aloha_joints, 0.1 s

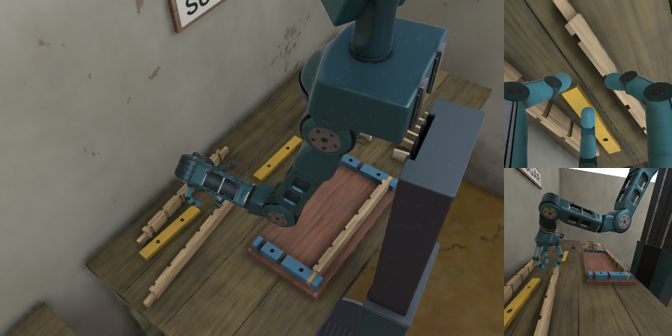R joints -5 12 90 -38 -90 -109, 476 -37 82, 1 0 -100, -33 94 0, 46, tips 0 -31 153, 27 16 153, -27 16 152. Torso joints 842. Base. Camera -146 613 1260, 36 -53 -77, -87 -49 -7
[-0.081, 0.217, 1.569, -0.672, -1.564, -1.897, 0.31, 0.000, -0.031, 0.153, 0.027, 0.016, 0.153, -0.027, 0.016, 0.152, 0.842, 0.000, 0.000, 0.000]

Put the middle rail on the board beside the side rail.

[-0.042, 0.342, 1.368, -0.670, -1.422, -1.890, 0.31, 0.000, -0.031, 0.153, 0.027, 0.015, 0.153, -0.028, 0.016, 0.152, 0.842, 0.000, 0.000, 0.000]
